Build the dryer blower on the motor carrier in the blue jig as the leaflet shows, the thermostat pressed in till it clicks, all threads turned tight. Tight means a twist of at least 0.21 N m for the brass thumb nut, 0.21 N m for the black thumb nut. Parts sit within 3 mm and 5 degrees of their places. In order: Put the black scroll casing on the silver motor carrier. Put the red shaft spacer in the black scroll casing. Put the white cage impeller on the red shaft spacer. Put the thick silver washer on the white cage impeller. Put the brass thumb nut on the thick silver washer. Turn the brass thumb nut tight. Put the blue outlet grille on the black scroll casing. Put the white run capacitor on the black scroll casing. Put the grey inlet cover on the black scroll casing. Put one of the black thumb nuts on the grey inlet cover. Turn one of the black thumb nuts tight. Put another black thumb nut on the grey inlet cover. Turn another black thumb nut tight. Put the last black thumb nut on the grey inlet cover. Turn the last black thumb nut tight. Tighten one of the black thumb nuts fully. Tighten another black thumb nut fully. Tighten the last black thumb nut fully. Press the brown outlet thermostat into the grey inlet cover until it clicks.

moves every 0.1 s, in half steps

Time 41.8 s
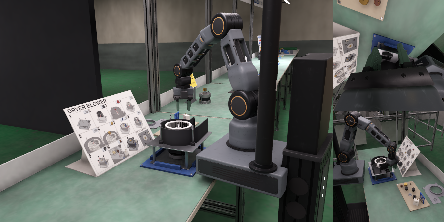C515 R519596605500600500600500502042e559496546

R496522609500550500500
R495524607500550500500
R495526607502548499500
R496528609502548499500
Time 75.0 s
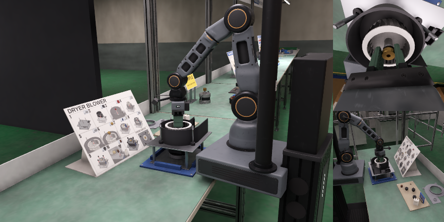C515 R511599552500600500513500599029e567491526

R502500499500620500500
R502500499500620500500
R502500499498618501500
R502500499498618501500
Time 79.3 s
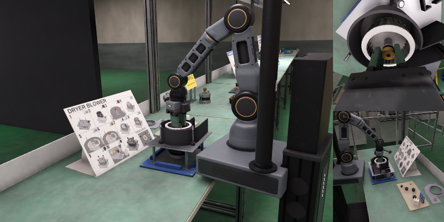C515 R511599551500600500575500566030e567491526

R498500501500500500492
hold
R498500501500522500500
R498500501500560500500
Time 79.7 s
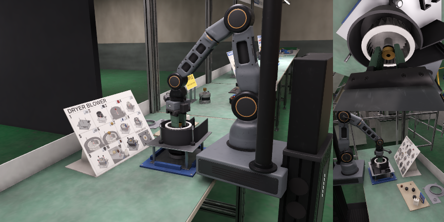C515 R511599551500600500579500562029e567491526

R500500500500586500500
R501500502500594500500
R501500502500594500500
R501500502500594500500
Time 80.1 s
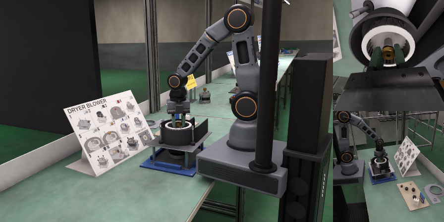C515 R511599551500600500600500500029e567491526

R501500502500596500500
R501500502500594500500
R501500502500584500500
R503500501500568500500
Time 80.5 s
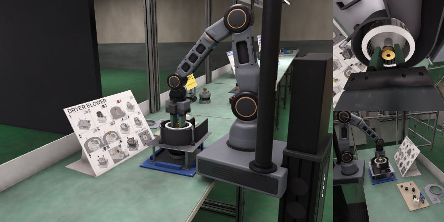C515 R511599551500600500577500437029e567491526

R503500501500556500500
R503500501500552500500
R503500501500552500500
R502500499500552500500
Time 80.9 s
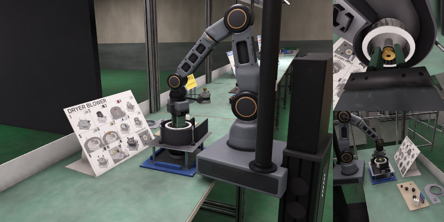C515 R511599552500600500551500414029e567491526

R499500498500542500500
R500500500500526500500
R500500500500516500500
R500500500500512500500
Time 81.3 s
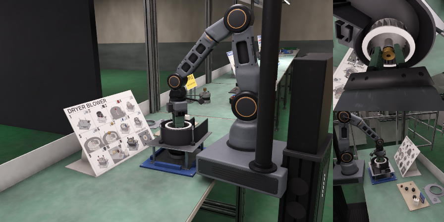C515 R511599552501600500526500404029e567491526

R500500500500508500500
hold
hold
R500500500500502500511
hold
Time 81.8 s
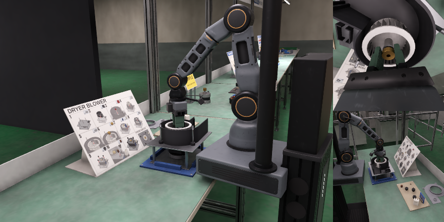C515 R511599552501600500524500403029e567491526

hold
hold
hold
hold
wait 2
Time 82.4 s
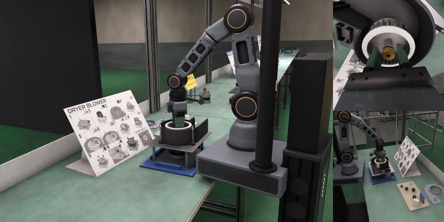C515 R511599552501600500523500403040e567491526

R500490500
R502476499
R502458499
R500446500
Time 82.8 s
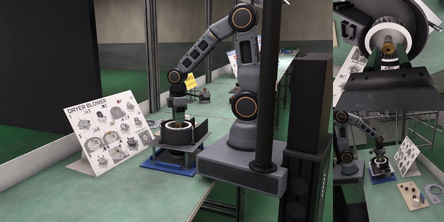C515 R511593552501600500523500403040e571490525

R500460500
R500482500
R500498500
R500504500
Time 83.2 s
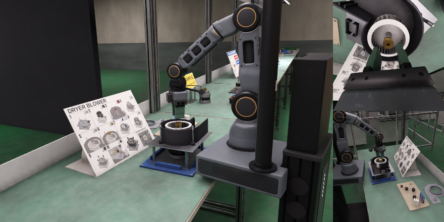C515 R511589552501600500523500403040e574490523

hold
hold
hold
B498500497
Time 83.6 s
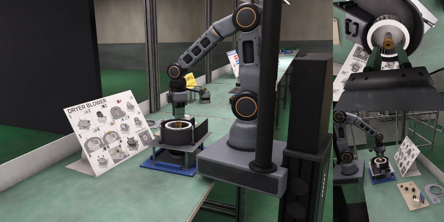C515 R511589552501600500523500403040e574490523

B491500487
B482500473
R502498499501502502500 B473501459
R503500501 B465502447
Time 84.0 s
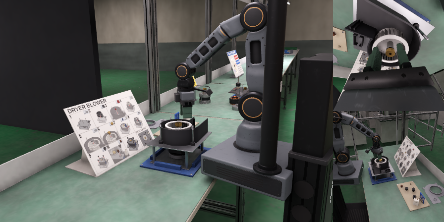C515 R519589553500600500516500401040e581490520

R503500501 B459502438
B454503433
B451503427
B450504426
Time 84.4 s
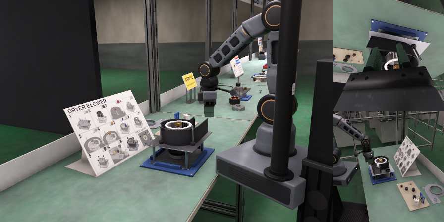C515 R547589553500600500492500400040e597490509

B452503429
B454503433
B458503440
B465502449
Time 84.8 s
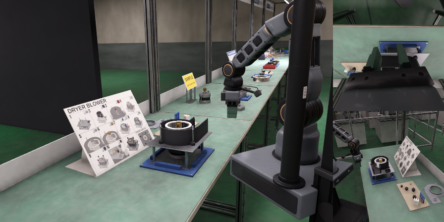C515 R570589548500600500473500404040e611490494

B473501463
B482501475
R498500501 B492501487
B501500492
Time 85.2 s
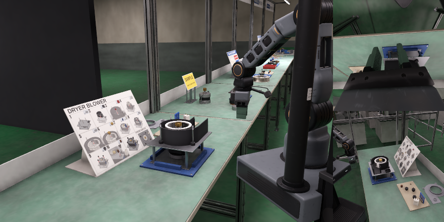C515 R577589545500600500466501406040e615490487

B507500486
B513500472
B518500458
B523499446
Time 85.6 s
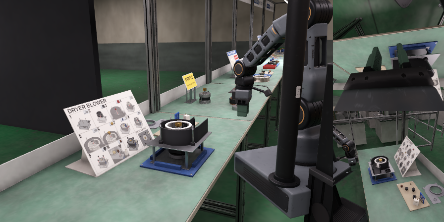C515 R581589553500600500460501408040e615490492

B527499436
R503500501 B531498431
B534498425
B535498422
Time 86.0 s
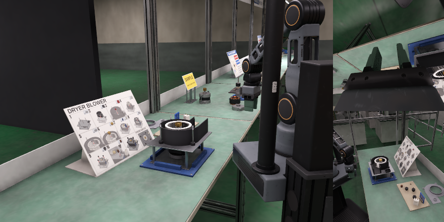C515 R596589574500600500441501419040e616490505

B536497419
B535497419
B533497425
B531498432
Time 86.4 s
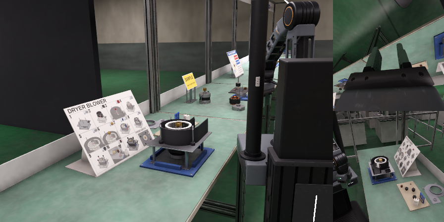C515 R617589592501600500424500435040e620490521

B528498439
R500500500 B524498448
B520499457
B515499471
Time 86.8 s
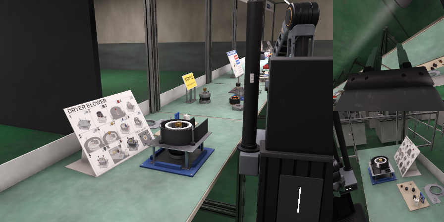C515 R632589601500600500415500447040e625490531

R497500499 B509499483
B503499495
B503499507
B508500518
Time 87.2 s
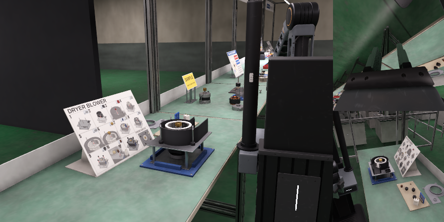C515 R633589602501600500414501448040e626490533

B514500530
R499500503500498500500 B519500539
B523501549
B527501558
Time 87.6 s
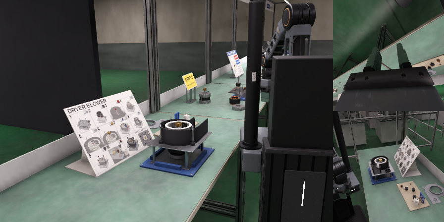C515 R625589612500600500422501437040e626490541

B532501565
B535502570
B538502578
R498500501 B538503580
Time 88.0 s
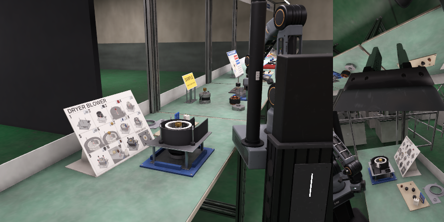C515 R610589624500600500435500424040e624490556

B540503582
B540503582
B539503579
B538503579
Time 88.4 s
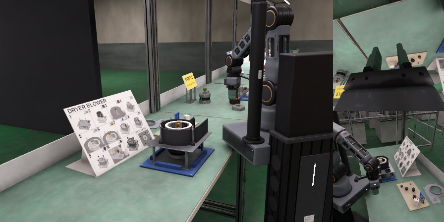C515 R585589636500600500457501410040e618490572

B537503574
B534503567
B531502561
B527502552
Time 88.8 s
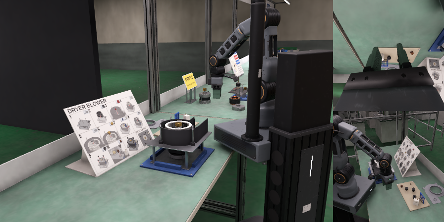C515 R565589640500600500476501403040e609490585

B522502542
B517501533
R502500499 B512501522
B507501513
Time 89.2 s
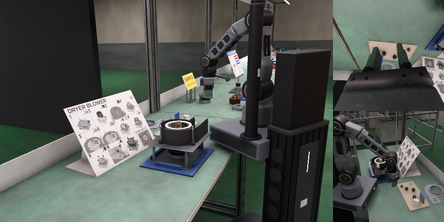C515 R556589641500600501485501401040e604490591

hold
hold
hold
R501500502
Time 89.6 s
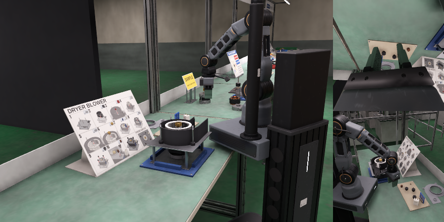C515 R555589641500600501485501401040e604490591

hold
hold
R490504508500492500480 B500500500
R475508519500480500500
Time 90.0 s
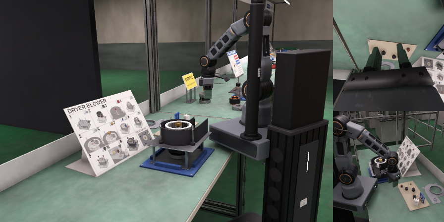C515 R554590643500600500490500401040e603490592

R454514536500462500500
R438518550500446500500
R425522560500436500500
R418524565500432500500
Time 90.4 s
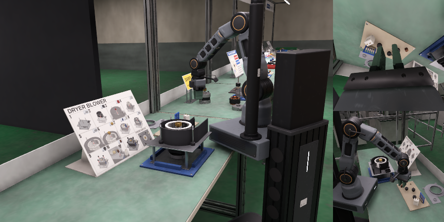C515 R542593652501600500524500403020e591493604

R414526566501428502500
R414526566501428502500
R416526566501428502500
R418532565501430502500
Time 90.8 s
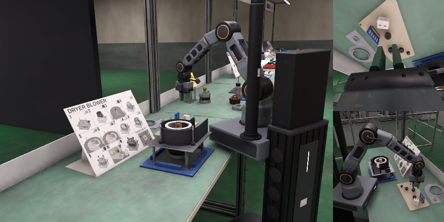C515 R524599666500600499571499429020e575502618

R433550554501442502500
R450564541503458501500
R471564524503476501500
R487552510501488502500
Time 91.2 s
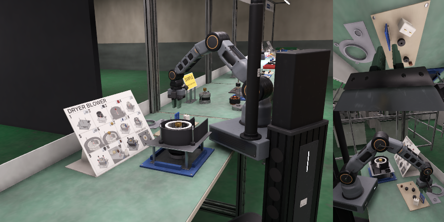C515 R512613675500600500590500457020e564514627

R497534503
R501516502
hold
hold
R500500500
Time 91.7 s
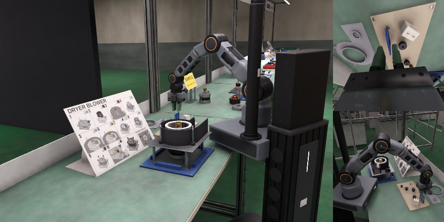C515 R512616676499600500591500457020e563516629

hold
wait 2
R500508500
R501516502
R501526502501502497500
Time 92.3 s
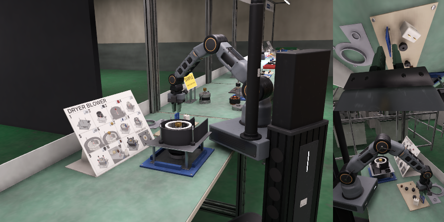C515 R512618676499600500591500457020e562517629

R503534501
R500532500
R500524500
R500514500
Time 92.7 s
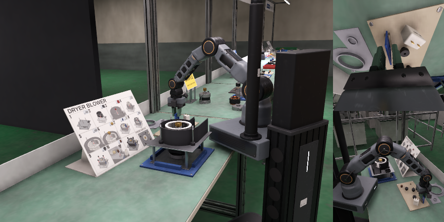C515 R512625676501600500590499457020e560520631

R500508500
hold
hold
R500500500501500502480
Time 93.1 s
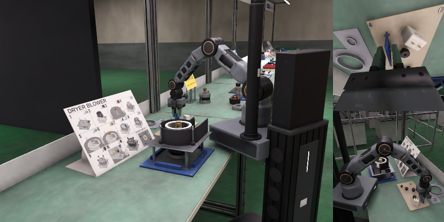C515 R512626676500600500590500457020e560521631

hold
R500498500500500500500
hold
R500500500
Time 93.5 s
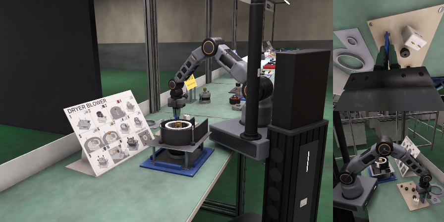C515 R512625676500600500590500457004e560520631

hold
hold
hold
R500488500
R500472500
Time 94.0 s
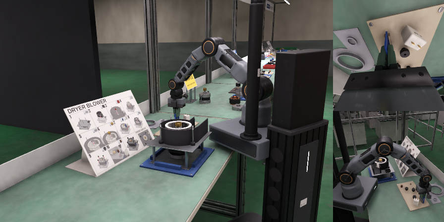C515 R512625676500600500590500457003e560520631

R502444499
R503422492500498500500
R507414474500488500500
R511418451500478500500
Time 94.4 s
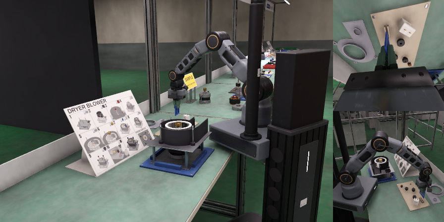C515 R513610673500600501592501460003e566512625

R516436427499470498500
R522456409499462498500
R523468401499458498500
R523472401497456499500
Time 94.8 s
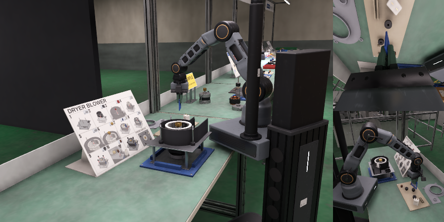C515 R517599658500600501598500482003e574501613

R523474401497456499500
R524472398500456500500
R524472398500456500500
R522474399497458499500
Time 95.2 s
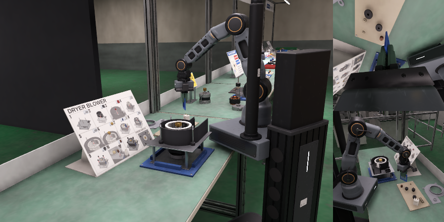C515 R522592633500600501598500519003e584494600

R522474399497458499500
R524472398499456498500
R524472398499456498500
R522472399497456499500
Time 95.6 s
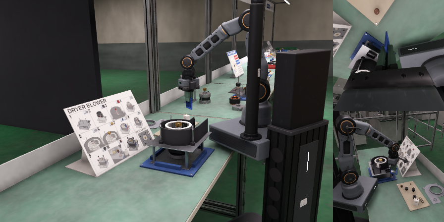C515 R527586611500600501587499549003e596490592

R521472401498456501500
R522472399498456501500
R524474398497456499500
R524474398497456499500
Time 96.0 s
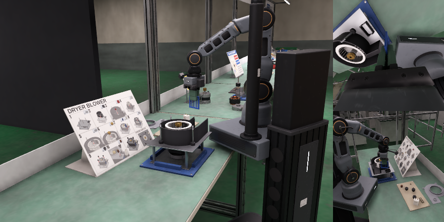C515 R532580590500600501567500574003e607490589

R522478403499458498500
R520488408499462498500
R514512437497474499500
R507530469498486501500
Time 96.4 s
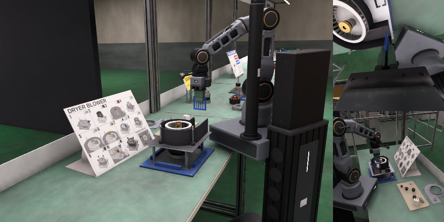C515 R536578572500600501545499589003e610490590

R501528491
R499514496
hold
R500502500
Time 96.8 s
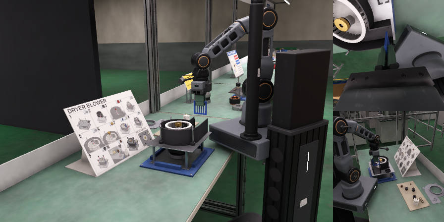C515 R536582570500600500543500590003e608490590

hold
hold
hold
R498506501
R498514501
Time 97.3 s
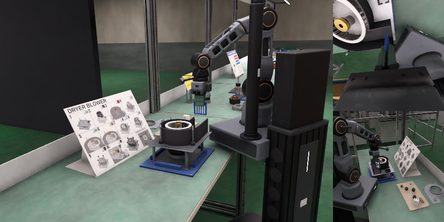C515 R536583570500600500543500590003e607490589

R498518501
R498518501
R498516501
R498516501
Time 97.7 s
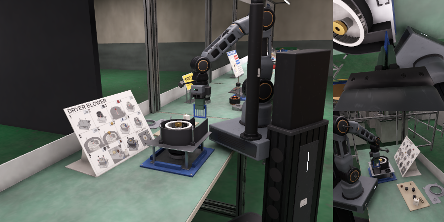C515 R536587571500600500543500590003e605490589

R500512500
R501506502
R501502502
hold
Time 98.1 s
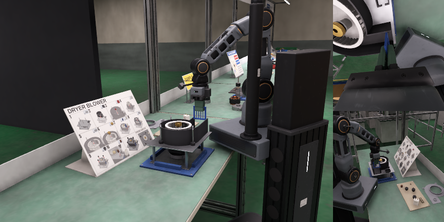C515 R536588571500600500543500590003e604490588

hold
R500512500
R500526500
R500542500
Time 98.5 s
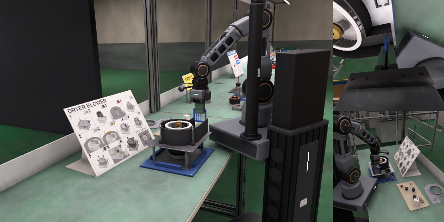C515 R536592571500600500543500590003e602490588

R500548500
R500548500
R500542500500498500500
R500528500
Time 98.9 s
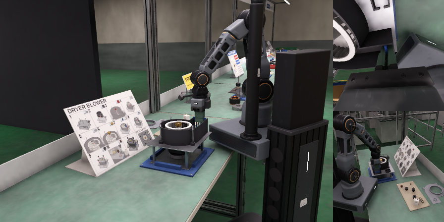C515 R536601571500600500543500590003e594491586

R500514500
hold
hold
R500502500500500500512
hold
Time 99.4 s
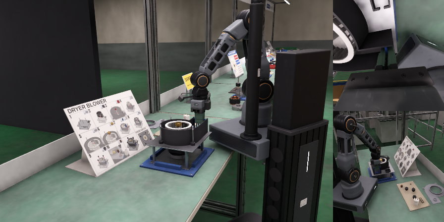C515 R536603571500600500543500590003e592491585

hold
hold
hold
hold
R500486500
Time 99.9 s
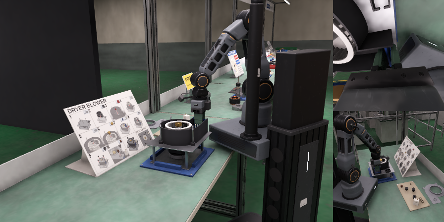C515 R536603571500600500543500590015e592491585

R501470502
R500444506500502500500
R498428518500506500524
R491448553500514500500
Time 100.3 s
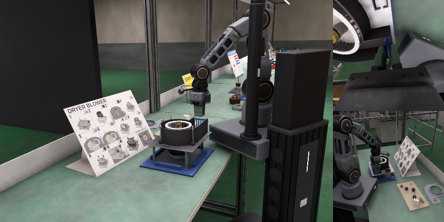C515 R536592572500600500544500590015e601490588

R485484588500522500500
R479508605500526500500
R481516609500528500500
R483516610502526499500
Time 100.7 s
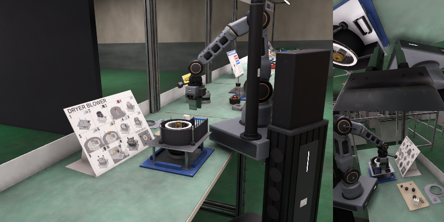C515 R532591593500600499560501580036e600490589

R486516611502524499500
R486518611502524499500
R489518612503522501500
R490518611503518501500
